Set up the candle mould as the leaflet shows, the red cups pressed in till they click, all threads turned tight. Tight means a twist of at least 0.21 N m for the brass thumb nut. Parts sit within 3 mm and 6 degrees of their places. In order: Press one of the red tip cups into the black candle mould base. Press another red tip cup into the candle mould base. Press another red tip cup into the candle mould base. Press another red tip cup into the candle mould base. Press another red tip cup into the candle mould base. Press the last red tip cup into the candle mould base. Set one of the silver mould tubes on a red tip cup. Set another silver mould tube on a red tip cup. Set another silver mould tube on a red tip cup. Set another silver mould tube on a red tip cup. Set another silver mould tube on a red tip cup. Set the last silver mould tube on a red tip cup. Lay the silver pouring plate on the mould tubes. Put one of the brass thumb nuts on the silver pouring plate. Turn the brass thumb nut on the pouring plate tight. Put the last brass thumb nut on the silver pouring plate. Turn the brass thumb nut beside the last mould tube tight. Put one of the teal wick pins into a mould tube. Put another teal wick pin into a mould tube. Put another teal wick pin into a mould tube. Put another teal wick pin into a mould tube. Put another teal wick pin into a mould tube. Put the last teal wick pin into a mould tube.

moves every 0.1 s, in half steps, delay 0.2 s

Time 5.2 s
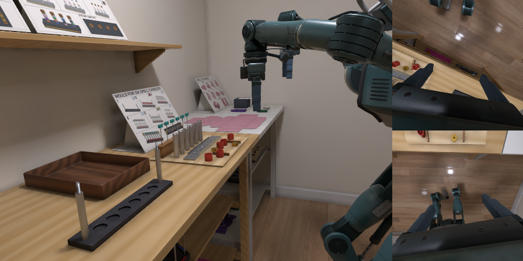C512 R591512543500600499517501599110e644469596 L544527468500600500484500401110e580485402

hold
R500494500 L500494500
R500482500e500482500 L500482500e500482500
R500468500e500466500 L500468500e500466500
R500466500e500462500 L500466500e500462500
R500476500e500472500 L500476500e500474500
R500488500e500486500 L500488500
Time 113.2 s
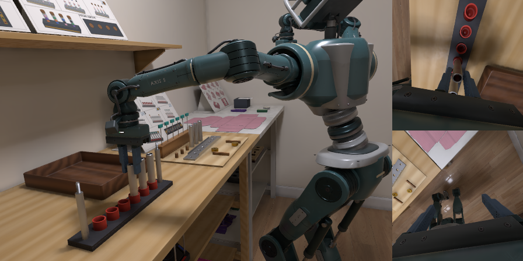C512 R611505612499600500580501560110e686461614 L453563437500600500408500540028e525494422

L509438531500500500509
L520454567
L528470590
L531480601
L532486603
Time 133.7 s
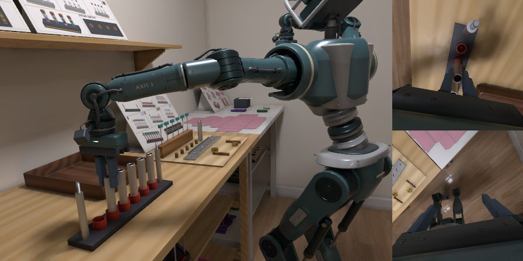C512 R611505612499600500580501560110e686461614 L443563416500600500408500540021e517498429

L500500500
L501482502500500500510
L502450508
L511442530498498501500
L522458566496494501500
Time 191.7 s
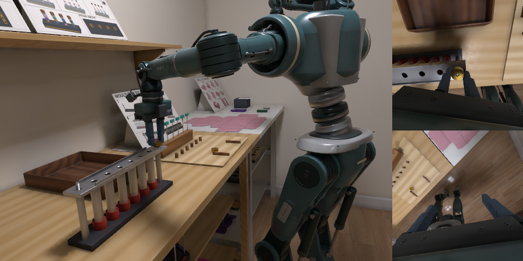C512 R595485600499600500580501560110e670441601 L466552468500600501567500574028e513490408

hold
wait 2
L501500498498452501510
L501498496498406501500e502506499
L501498498500392500500
L500500500501390502500
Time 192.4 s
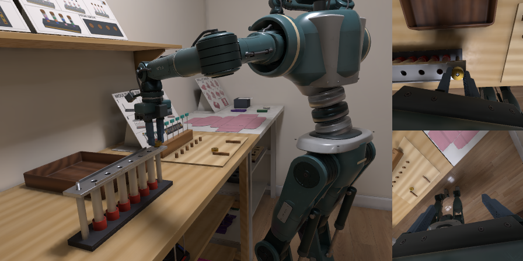C512 R595485600499600500580501560110e670441601 L467552467500600500556500583031e512489408

L500500500501390502500e502504499
L500500500500392500500
L500500500500394500500e500506500
L500500500500392500500
L500500500500390500500
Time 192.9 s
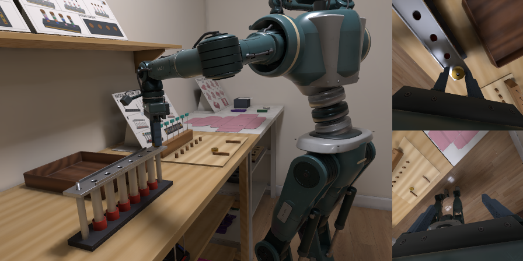C512 R595484600499600500580501560110e670441601 L467552467500600500458500591038e513490408

L500500500501392502500e502504499
L500500500501392502500
L500500500500390500500e502510499
L500500500500392500500
L500500500501392502500
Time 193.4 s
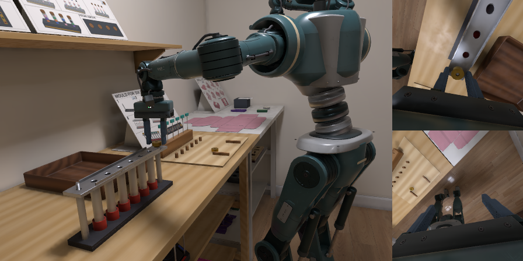C512 R595484600499600500580501560110e670441601 L467552467499600500400499510038e513491408

L500500500501392502500e502506499
L500500500502392499500
L500500500502392499500e502508499
L500500500500392500500
L500500500500392500500e500504500
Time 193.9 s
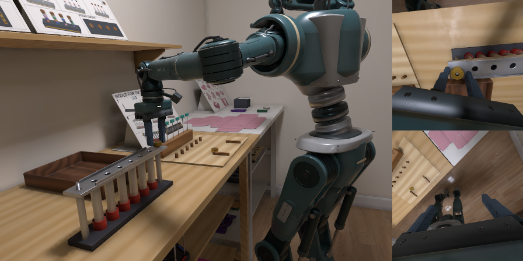C512 R595485600499600500580501560110e671441601 L467552467500600500441500419038e513493408

L500500500501392502500
L500500500501394502500e504510499
L500500500500394500500
L498500501500390500500
L500500500501392502500e501508502
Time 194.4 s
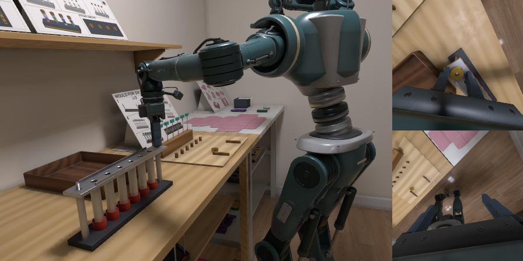C512 R595484600499600500580501560110e670441601 L467552467500600500539500408038e514494408

L500500500501392502500
L500500500502392499500e502506499
L500500500502390499500
L500500500501406502489e504508499
L500500500498484501500
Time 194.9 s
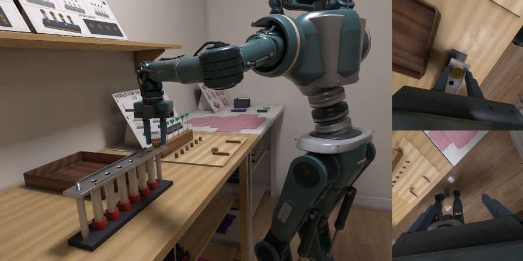C512 R595485600499600500580501560110e670441601 L467552467500600500599500487038e514496408

L500500500500566500500e500498500
L498500501500602500500
L500500500500608500500e500498500
L500500500500608500500
L500500500500608500500e498494501
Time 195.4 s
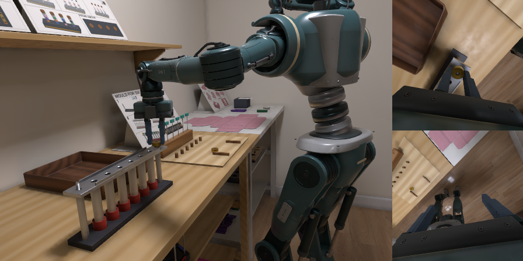C512 R595484600499600500580501560110e670441601 L467552467500600500598500481028e514495408

L500500500498610499500
L502500499498610499500e498496501
L502500499500608500500
L501500498500608500500e503496497
L501500498499610498500
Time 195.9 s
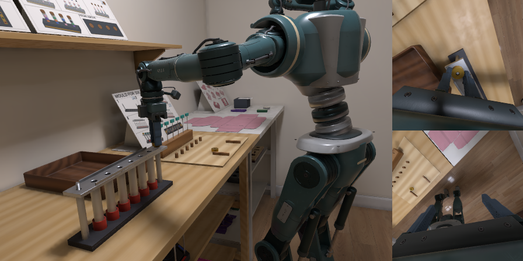C512 R595484600499600500580501560110e670441601 L466552467500600500534500406028e513494408

L501500498498610499500e498496501
L501500498498608499500
L501500498498606499500e501498498
L501500496498608499500
L501500496498608501500
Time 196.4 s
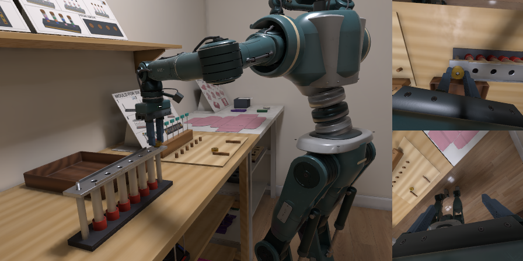C512 R595485600499600500580501560110e670441601 L466552468499600500436500423028e513493408

L501500496498608501500e503498497
L501500496498608499500
L499500496498610499500e498496501
L499502496498608499500
L499502496500608500500e503498497
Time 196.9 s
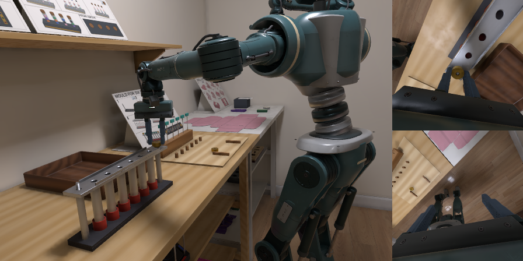C512 R595485600499600500580501560110e670441601 L467552468500600500401499515028e513491408

L499502496500608500500
L499500496498606501500e500496500
L499500496498608501500
L499502496498608501500e500498500
L499502496498608501500
